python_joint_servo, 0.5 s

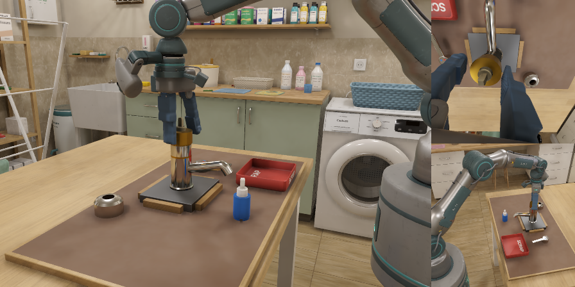R joints -38 40 71 0 68 40, 552 402 159, 0 0 -100, 5 100 0, 66. Torso joints 159. Camera 49 972 354, 54 -80 -26, -83 -56 1
arm.servo_j([-0.655, 0.699, 1.246, 0.004, 1.194, 0.705])
arm.gripper.move(0.066)
torso.move(0.159)

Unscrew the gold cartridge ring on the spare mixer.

arm.servo_j([-0.612, 0.726, 1.198, 0.006, 1.212, 1.685])
